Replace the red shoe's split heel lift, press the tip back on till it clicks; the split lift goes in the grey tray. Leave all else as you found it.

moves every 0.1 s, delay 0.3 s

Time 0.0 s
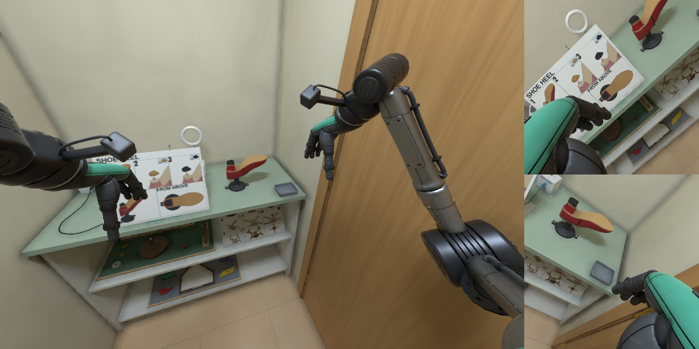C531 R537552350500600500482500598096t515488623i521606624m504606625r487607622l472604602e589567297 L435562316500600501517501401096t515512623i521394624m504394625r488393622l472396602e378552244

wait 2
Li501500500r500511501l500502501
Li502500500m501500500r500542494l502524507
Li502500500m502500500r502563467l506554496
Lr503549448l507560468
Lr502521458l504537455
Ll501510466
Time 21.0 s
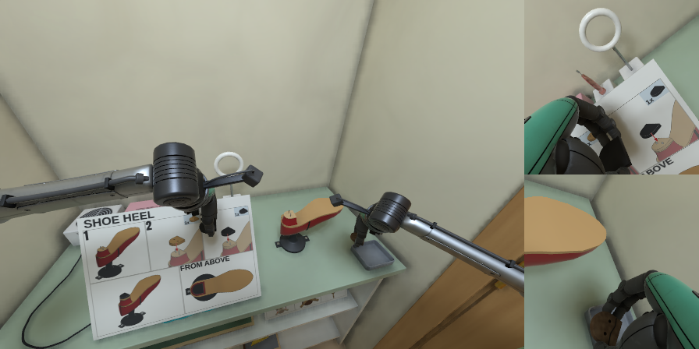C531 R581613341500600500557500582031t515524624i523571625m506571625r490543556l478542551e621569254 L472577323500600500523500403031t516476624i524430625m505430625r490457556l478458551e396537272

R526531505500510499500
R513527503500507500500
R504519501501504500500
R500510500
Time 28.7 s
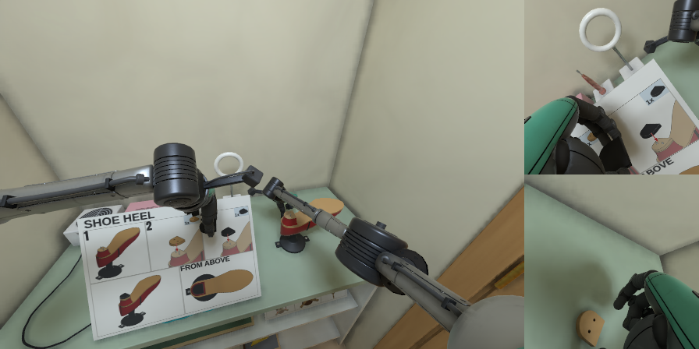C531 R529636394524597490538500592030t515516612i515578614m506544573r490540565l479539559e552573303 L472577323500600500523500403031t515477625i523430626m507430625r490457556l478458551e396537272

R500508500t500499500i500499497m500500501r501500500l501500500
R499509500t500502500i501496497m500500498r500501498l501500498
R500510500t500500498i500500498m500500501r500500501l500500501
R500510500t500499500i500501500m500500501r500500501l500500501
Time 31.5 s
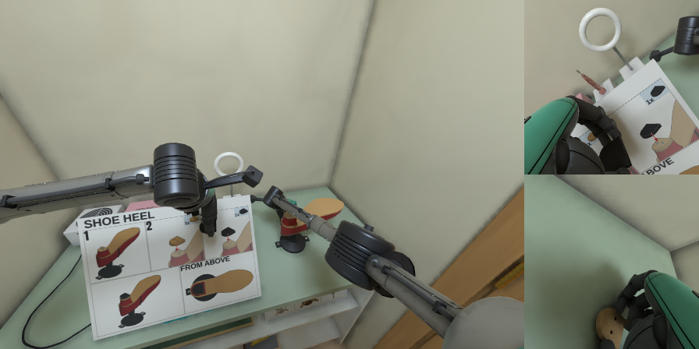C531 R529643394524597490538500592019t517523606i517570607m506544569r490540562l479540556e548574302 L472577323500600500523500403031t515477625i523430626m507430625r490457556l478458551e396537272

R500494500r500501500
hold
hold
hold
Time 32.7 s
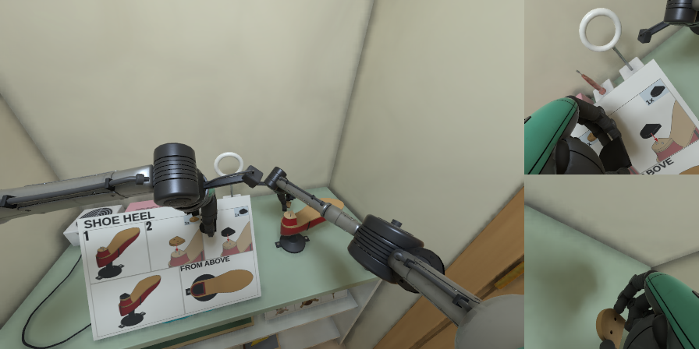C531 R529619394525597493528500596019t516523607i517570608m506544568r490541561l478540555e561570304 L472577323500600500523500403031t516476624i523430626m506430625r490457556l478458551e396537272

R498457473500485500500t501503499i501496498m500501498l500501498
R497468461499485500500t500503499i501495498m500501498r500501498e536498490
R497482451499485500500m500500497r500501498l501501498
R497495447499486500500m500500497r500501498
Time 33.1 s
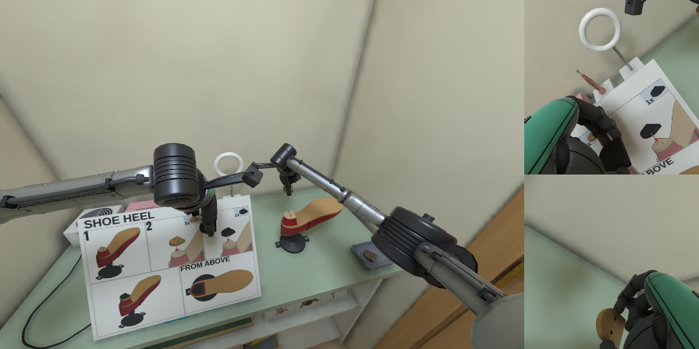C531 R528598388526597499506499600019t517523606i517570607m506544567r490542559l478541553e573567303 L472577323500600500523500403031t516476624i523430626m506430625r490457556l478458551e396537272

R496509451498488500500l500500499
R496518460498491500500
R498522477498495500500
R499520491
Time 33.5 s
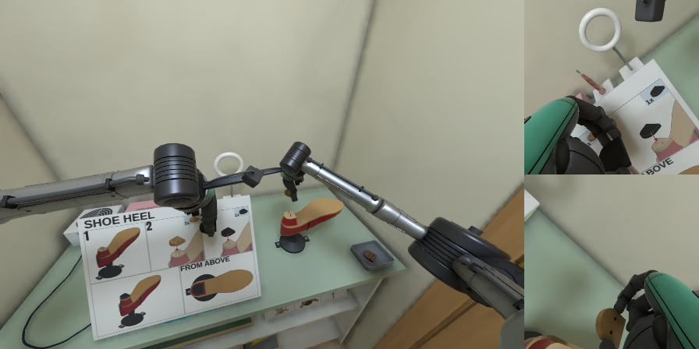C531 R527595368526597505485499599019t517523607i517570607m506544563r490543557l478542552e588570296 L472577323500600500523500403031t516476624i523430626m506430625r490457556l478458551e396537273

R500512499i500496499r500500499
R500505500t500501500i500498500m500500501r500499500
Rm500500503r500499502l501499502
Rt500501499m500500504r500499503
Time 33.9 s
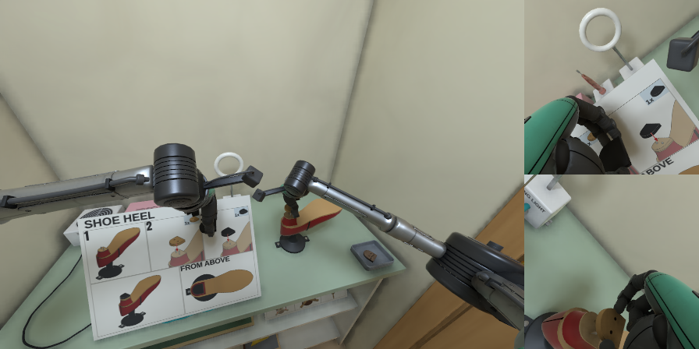C531 R526602362525597505481500598019t517523607i517570607m506545563r490543557l478542551e591573293 L472577323500600500523500403031t516476624i523430626m506430625r490457556l478458551e396537273

Rl501499502
R500501499500498500500
R499502499499496500500
R499503500
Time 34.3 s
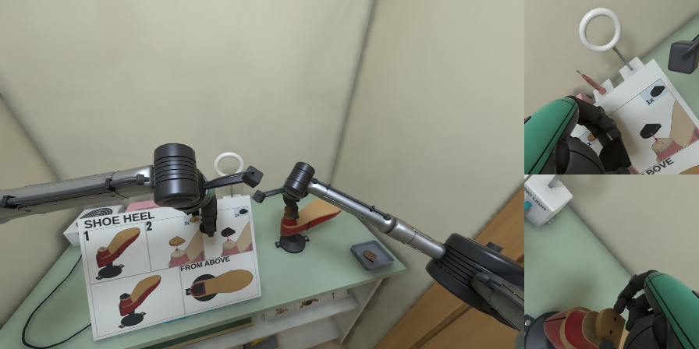C531 R526602362525597504481501598019t517523607i517570608m506544566r490542559l478541553e591573293 L472577323500600500523500403031t516476624i523430626m506430625r490457556l478458551e396537273

R500503500
R500505500
R500505500
R500506500
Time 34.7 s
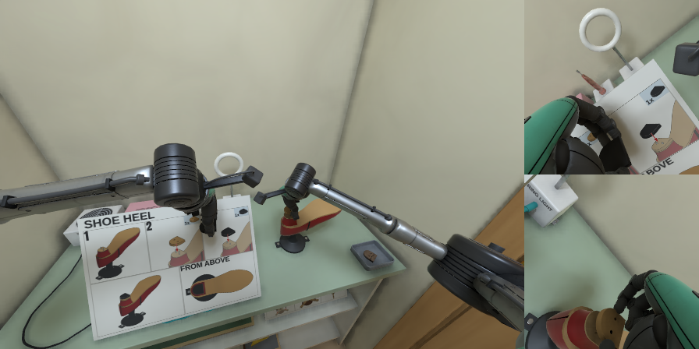C531 R526603361525597504478502597019t517523606i517570608m506545567r490542559l479540554e592573292 L472577323500600500523500403031t516476624i523430626m506430625r490457556l478458551e396537272

R500506500
R500507499
R500507499
hold
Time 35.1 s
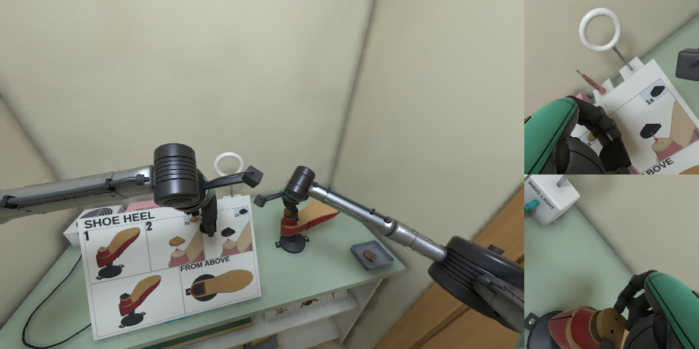C531 R526605362525597504478501597019t517523606i517570607m506545567r490542559l479540554e592574292 L472577323500600500523500403031t516476624i523430626m506430625r490457556l478458551e396537273

R500501499 Lt500489498
hold
hold
R500500500i500498499
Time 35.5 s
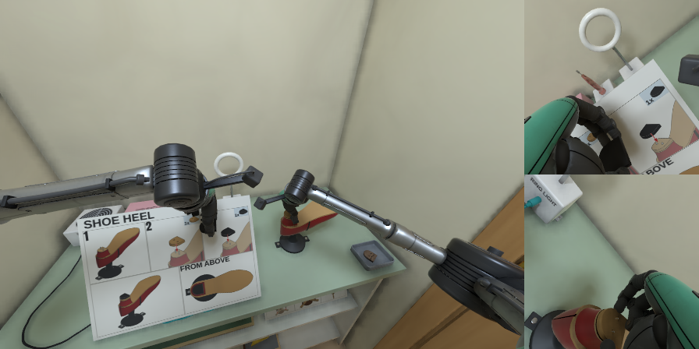C531 R526608361525597504478502597019t516523606i517571608m506545567r490542559l479540554e592575291 L472577323500600500523500403031t515476624i523430626m506430625r490457556l478458551e396537272

Ri500499500
Rt500499500i500501500
R500497499t500498500i500502500 L502500500
R500489499t500497500i500502500 L510501500
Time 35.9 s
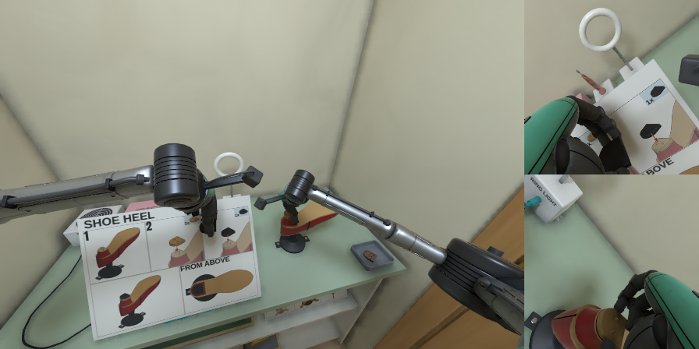C531 R526608362525597504478502597019t516523606i517571608m506545567r490542559l479540554e592575291 L472577323500600500523500403031t515476624i523430626m506430625r490457556l478458551e396537272

R502480501t499497500i499503500 L521503501
R509471508t499496500i499504500m500500501r500500501l500500501e503486506 L536506503
R518465516501500500500m500499504r500500502l500499502 L547508505
R527467524t500498500m500499505l500499504 L553510509
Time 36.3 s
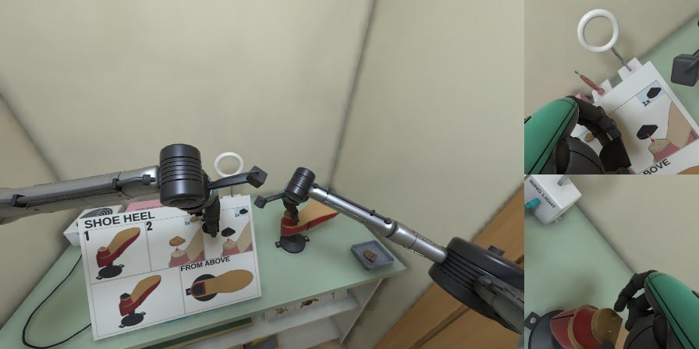C531 R526605361525597504478502597023t516521606i517573608m506545567r490542559l479540554e592574292 L475577323500600500524500403031t515476624i523430626m506430625r490457556l478458551e398537274

R533472529m500499505r500500502l501499504 L554510514e551503525
R536474532m500500503r500500502 L552510520e550501520
R536473533r500500502 L548510526e549501515
R536473532m500500501r500500502l500500501 L544509532e548503511
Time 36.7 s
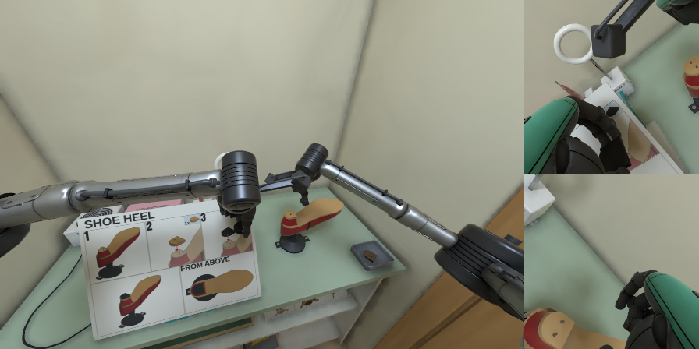C531 R536590371525597505478501597027t516518606i516577608m506543572r490542562l478539558e594567294 L497581327499600500524500403031t515476624i523430626m506430625r490457556l478458551e419538287

R535474531501500501500m500500501 L541509536e547504507
R534477530 L538510540e548505504
R531477528r500499501 L534511542e546505500
R524483521 L525518542e543509498
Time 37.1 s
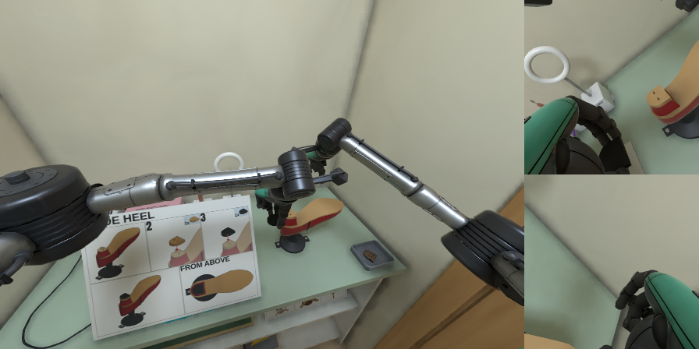C531 R552580384525597505478501597027t516518606i516577608m506543574r490541564l479539559e595560296 L516586340499600499524499403031t515476624i523430626m506430625r490457556l478458551e440539292

R516487514r500499501 L515523539
R507494507 L505522529
Rr500500501 L499516519
L497509509
